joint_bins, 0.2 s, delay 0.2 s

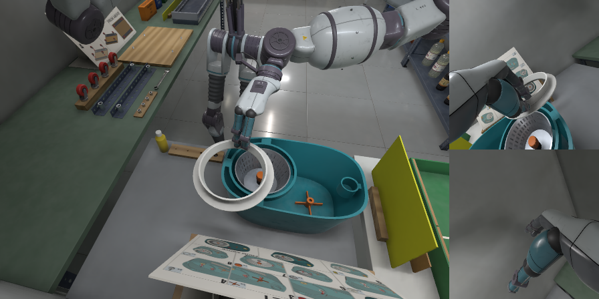R joints 74 14 -27 119 10 -102 99, 726 -32 779, 68 60 -43, 70 -71 11, 119, tips 21 -14 152, 30 130 154, 6 130 155. L joints 47 70 -63 134 2 -64 81, 576 265 273, 39 1 -92, -92 -2 -39, 0, tips 21 -47 153, 34 -66 155, 8 -67 155. Torso joints 552. Camera 973 385 749, -57 -26 -78, -38 92 -2

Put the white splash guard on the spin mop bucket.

128 128 128 128 128 128 128 255 128 128 128 128 128 128 128 128 128 114 156 125 126 104 170 149 0 128 128 128 127 129 127 128 128 128 128
